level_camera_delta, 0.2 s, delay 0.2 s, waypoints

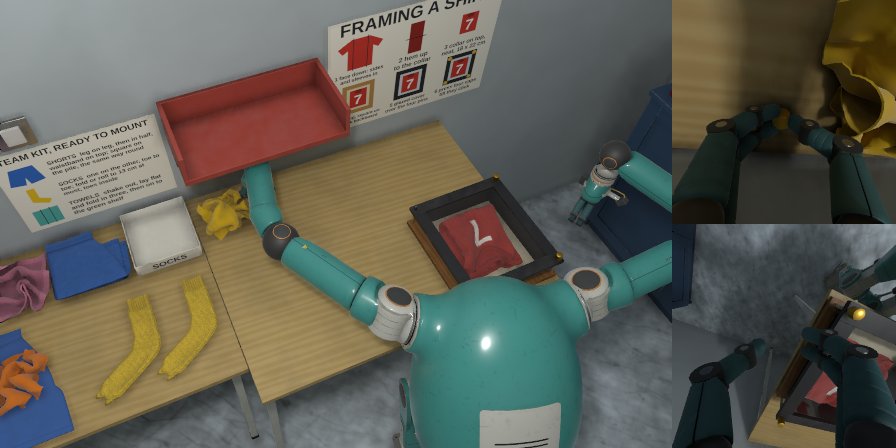R 691 1331 1009, -1 100 -1, -64 -1 -77, 39, tips 0 -29 145, 12 27 146, -12 27 147. L -226 1470 1177, -7 98 18, -91 1 -41, 7, tips 0 12 143, 12 -11 145, -12 -14 146. Base. Camera 1491, 1 81 59, 100 -1 0

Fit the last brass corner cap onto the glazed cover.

R499500500500500500499t500500500i500499500m500500500 L522492469501501501493t500488494i500508496m500512495 B500500500
